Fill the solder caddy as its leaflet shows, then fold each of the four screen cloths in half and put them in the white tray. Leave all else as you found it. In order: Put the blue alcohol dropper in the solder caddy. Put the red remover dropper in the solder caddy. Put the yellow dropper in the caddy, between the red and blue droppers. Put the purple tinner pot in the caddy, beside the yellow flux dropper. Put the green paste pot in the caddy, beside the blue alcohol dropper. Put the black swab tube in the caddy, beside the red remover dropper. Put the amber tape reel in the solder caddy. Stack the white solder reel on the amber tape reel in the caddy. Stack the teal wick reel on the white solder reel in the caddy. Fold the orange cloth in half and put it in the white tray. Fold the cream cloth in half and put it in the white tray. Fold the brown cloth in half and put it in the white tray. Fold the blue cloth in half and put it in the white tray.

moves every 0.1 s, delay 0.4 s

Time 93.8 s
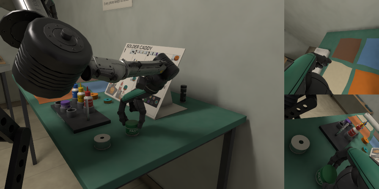C518 R493577401500600500415500552039t515519624i524573625m506572625r490540559l479539553e466514328 L385492520500600501497501400096t515512623i521394624m504394625r487393622l472396602e339493443

R496465504500499501500
R491465510500498501500t500511498i499494499m500495498r499502499l500501499
R486469517499497500500t501513498m500494498
R481474523499496500500t501514498i499493499
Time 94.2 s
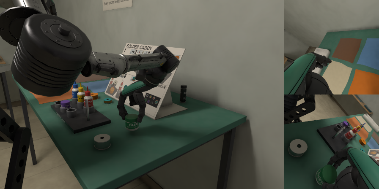C518 R493570402500600500415500552039t515519624i524573625m506572625r490541557l478540552e466513327 L385492520500600501497501400096t515512623i521394624m504394625r487393622l472396602e339493443

R478479526500495500500
R476482528500494501500
R475483528500494501500
R475485528500494500500t501509498i500495499m500496499
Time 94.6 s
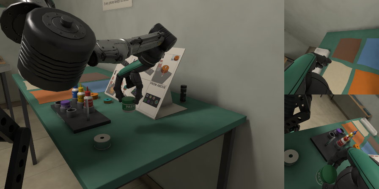C518 R490556406500600500413500550038t515519624i523573625m506572625r490542556l478542551e469511327 L385492520500600501497501400096t515512623i521394624m504394625r487393622l472396602e339493443

R473487527501494500500t501511498i500494499m500495499
R472488527501494500500t501510498m500496499
R471488526500494500500t501512498m500495499
R470489524500495501500t501513498i499493499m500494498e518494525
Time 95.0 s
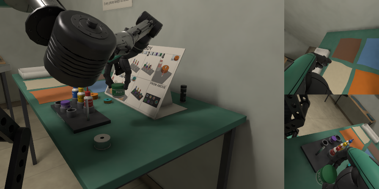C518 R480548418500600499410500543038t515519624i523573625m506572625r490543556l478542551e476511334 L385492520500600501497501400096t515512623i521394624m504394625r487393622l472396602e339493443

R468491523501495501500t501514498
R467492523501494501500
R466493522501495500500
R466495522501495500500
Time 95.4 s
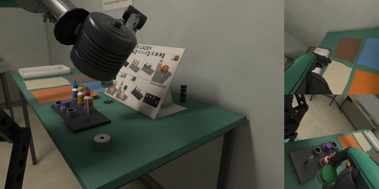C518 R466542431500600499406501533038t515519624i524573625m506572625r490543556l478542551e486510348 L385492520500600501497501400096t515512623i521394624m504394625r487393622l472396602e339493443

R465497521501495501500
R465498520500495501500
R464500518500496501500
R463502517500496501500
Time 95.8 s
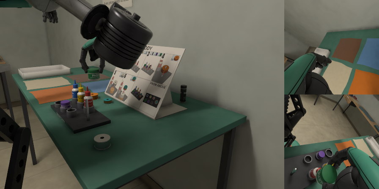C518 R454539440500600499404500527038t515519624i524573625m506572625r490543556l478542551e491507357 L385492520500600501497501400096t515512623i521394624m504394625r487393622l472396602e339493443

R462503516500496501500
R461504515500497501500
R462509513501498501500
R465515512
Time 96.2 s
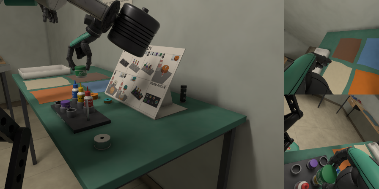C518 R437539449501600498402501519038t515519624i524573625m506572625r490543556l478542551e495505377 L385492520500600501497501400096t515512623i521394624m504394625r487393622l472396602e339493443

R470523510
R476530507
R484534505
R492535502
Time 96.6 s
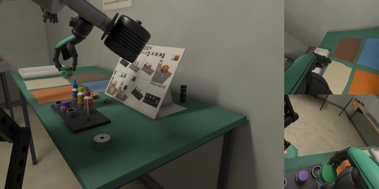C518 R421542455500600498401501515038t515519624i524573625m506572625r490543556l478542551e487513389 L385492520500600501497501400096t515512623i521394624m504394625r487393622l472396602e339493443

R497533501
R499527501
R500519501
R500512500
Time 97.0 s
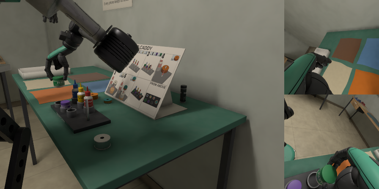C518 R413554458500600498401500515038t515519624i524573625m506572625r490543556l478542551e482518391 L385492520500600501497501400096t515512623i521394624m504394625r487393622l472396602e339493443

R500506500t501509498i499495499m500496499
hold
hold
hold
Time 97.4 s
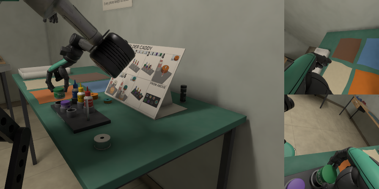C518 R413566459500600498401500515038t515519624i524573625m506572625r490543556l478542551e480521389 L385492520500600501497501400096t515512623i521394624m504394625r487393622l472396602e339493443

R500501500499499500500
R500502501498499500500
R500503501
R500503500
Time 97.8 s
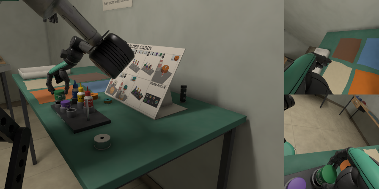C518 R412567459500600498401500515038t515519624i524573625m506572625r490543556l478542551e480521388 L385492520500600501497501400096t515512623i521394624m504394625r487393622l472396602e339493443

R500503500
R500502500
R500502500
R500503500
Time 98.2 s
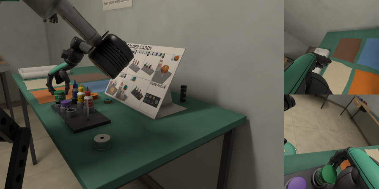C518 R413568459500600497401500514038t515519624i524573625m506572625r490543556l478542551e479521389 L385492520500600501497501400096t515512623i521394624m504394625r487393622l472396602e339493443

R499503500
R500504500
R500504499
R500504499
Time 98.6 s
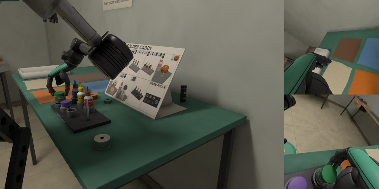C518 R413570459500600497401500514038t515519624i524573625m506572625r490543556l478542551e479521389 L385492520500600501497501400096t515512623i521394624m504394625r487393622l472396602e339493443

R500504500
R500505500
R500505500
R500505500
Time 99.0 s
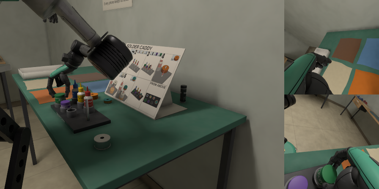C518 R412572459500600497401500514038t515519624i524573625m506572625r490543556l478542551e478522389 L385492520500600501497501400096t515512623i521394624m504394625r487393622l472396602e339493443

hold
hold
Rt500511498i499494499
Rt500510499i500495499m500497500
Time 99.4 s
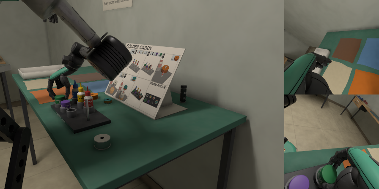C518 R413574459500600497401500514038t515519624i524573625m506572625r490543556l478542551e478522389 L385492520500600501497501400096t515512623i521394624m504394625r487393622l472396602e339493443

Rt500507499i500496499
Rt500502500i500499500m500499500
Rt500499500i500501500m500501500
Rt500499500i500502500
Rt500498500i500502500m500502500
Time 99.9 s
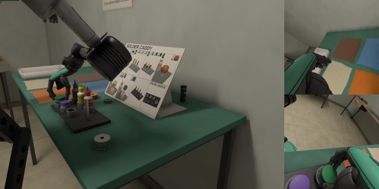C518 R413574459500600497401500514039t515519624i524573625m506572625r490543556l478542551e478522389 L385492520500600501497501400096t515512623i521394624m504394625r487393622l472396602e339493443

Rt500498500i500503500m500503500
Rt500495500i500506500m500507500r500499501l500499501
Rt500494500i500508500m500509500r501497503
Rr500498506l501498505
Rr500499504l501499504
Rr500500503
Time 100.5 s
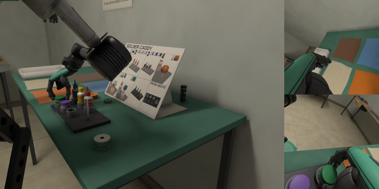C518 R413575459500600497401500514047t515515624i524577625m506576625r490542556l478541551e478522389 L385492520500600501497501400096t515512623i521394624m504394625r487393622l472396602e339493443

Rr500500502l501499503
Rr500500502
R499496500r500500502l501499503
R499492499r500500502l500500502
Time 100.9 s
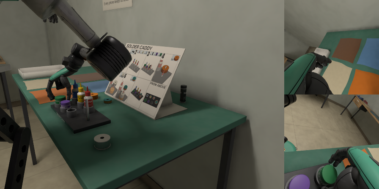C518 R413574459500600497401500514058t515510624i524583625m506583625r490540562l478540556e478522389 L385492520500600501497501400096t515512623i521394624m504394625r487393622l472396602e339493443

R499484499r500500502
R500476499r500500502
R501466499
R502460499
R508457498
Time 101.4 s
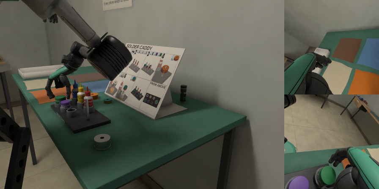C518 R412572459500600497401500514058t515510624i524583625m506583625r490540565l479539559e478522389 L385492520500600501497501400096t515512623i521394624m504394625r487393622l472396602e339493443

R516458496499501500500
R528469489499504500500e520483485
R538482484500507501500e526478468
R544490480501509502500e528472457
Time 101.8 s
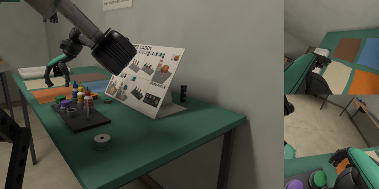C518 R414555458500600497401500514058t515510624i524583625m506583625r490540566l479539559e483517391 L385492520500600501497501400096t515512623i521394624m504394625r487393622l472396602e339493443

R545493479501510502500e522473453
R544495479501511501500e505491450
R544496480501512501500e491506449
R545497480500512501500e484511450
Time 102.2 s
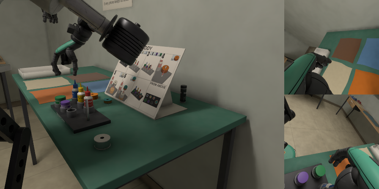C518 R428545453498600498403498523058t515510624i524583625m506583625r490540566l479539559e493508379 L385492520500600501497501400096t515512623i521394624m504394625r487393622l472396602e339493443

R546498480500512501500e482508456
R547499480501513501500
R547500480501513501500
R547500481501513501500
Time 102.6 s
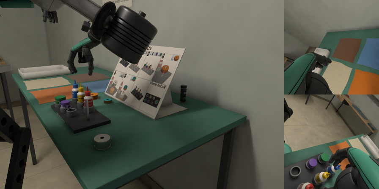C518 R445542445495600501407495537058t515510624i524583625m506583625r490540566l479539559e493506362 L385492520500600501497501400096t515512623i521394624m504394625r487393622l472396602e339493443

R547501482501513501500
R546502481501513501500
R546502480501513501500
R546502479501513501500
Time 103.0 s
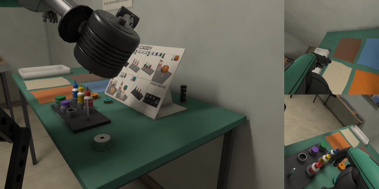C518 R467541435493600505417492555058t515510624i524583625m506583625r490540566l479539559e482511342 L385492520500600501497501400096t515512623i521394624m504394625r487393622l472396602e339493443

R546502478501513501500
R546503478501513501500
R545503479502513501500
R545503480502513502500e498498495
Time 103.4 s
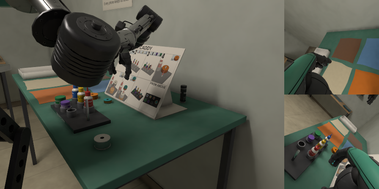C518 R486541427492599509429488570058t515510624i524583625m506583625r490540566l479539559e475512335 L385492520500600501497501400096t515512623i521394624m504394625r487393622l472396602e339493443

R546503482502514502500
R547502485502515501500
R547502488502515501500
R547503494503515501500
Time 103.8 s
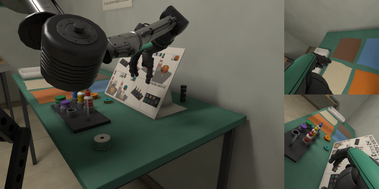C518 R505542418492599514444484582058t515510624i524583625m506583625r490540566l479539559e472512332 L385492520500600501497501400096t515512623i521394624m504394625r487393622l472396602e339493443

R546504502504516501500
R543504513504516501500
R540505523504516501500
R539506528504515501500e516498523
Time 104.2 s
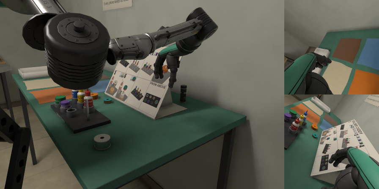C518 R523543413492598518461480590058t515510624i524583625m506583625r490540566l479539559e474512333 L385492520500600501497501400096t515512623i521394624m504394625r487393622l472396602e339493443

R539507530504514500500e517497524
R538507530505513499500
R537508530505512499500
R537507531505511499500
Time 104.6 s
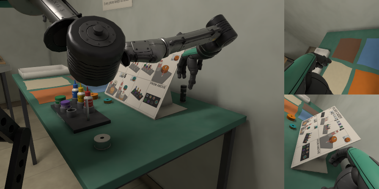C518 R543545421495596527486473595058t515510624i524583625m506583625r490540566l479539559e481512343 L385492520500600501497501400096t515512623i521394624m504394625r487393622l472396602e339493443

R535507533504510499500
R528506536504509498500
R519505538504507498500
R511504534503505499500
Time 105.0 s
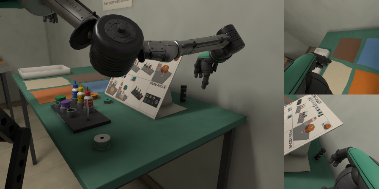C518 R560548434500594534502466594058t515510624i524583625m506583625r490540566l479539559e489511356 L385492520500600501497501400096t515512623i521394624m504394625r487393622l472396602e339493443

R506503528502504499500
R502503520
R501501512501501499500
R500500506501501499500
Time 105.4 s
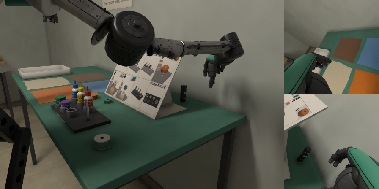C518 R569550447504592538511461592058t515510624i524583625m506583625r490540566l479539559e492508368 L385492520500600501497501400096t515512623i521394624m504394625r487393622l472396602e339493443

hold
hold
hold
hold
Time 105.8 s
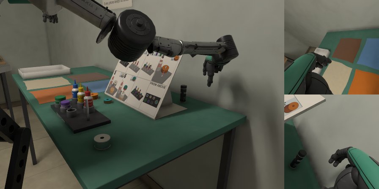C518 R570551454506592540513460591058t515510624i524583625m506583625r490540566l479539559e493507375 L385492520500600501497501400096t515512623i521394624m504394625r487393622l472396602e339493443

R500499500 L500501500
L500503500
Re502503496 L500505500e502507500
Re502506495 L499507500e503510500
Re501510495 L500510500e502513501
R500498500e501510496 L500510500e502512501
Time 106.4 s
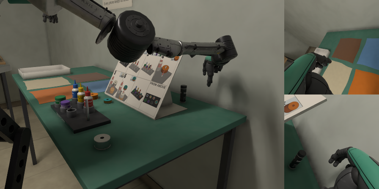C518 R570551455507591540514459590058t515510624i524583625m506583625r490540566l479539559e493508375 L385492520500600501497501400096t515512623i521394624m504394625r487393622l472396602e339493443

Re502511495 L500513500e502515501
Re502512495 L500514500e502517502
Re502514495 L500515500e502519502
R500498500e502515496 L500517500e502520502
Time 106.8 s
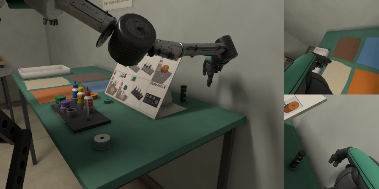C518 R570551455507591540514459590058t515510624i524583625m506583625r490540566l479539559e494511373 L385496520500600501497501400096t515512623i521394624m504394625r487393622l472396602e340499443

R500498499e503515496 L500518500e502522502
Re503515496 L500520500e502524503
Re503516497 L499521500e502525503
R500499500e503516498 L499521500e501525503
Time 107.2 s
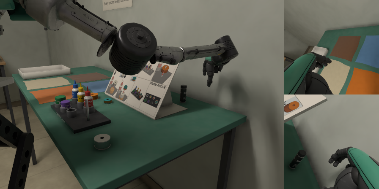C518 R570551455507591540514459590058t515510624i524583625m506583625r490540566l479539559e494515372 L385502520500600501497501400096t515512623i521394624m504394625r487393622l472396602e340505444

Re503515499 L500522500e501525503
Re503515499 L500522500e502525503
Re503515500 L500522500499500500500e502526503
Re503516500 L500523500e502526504
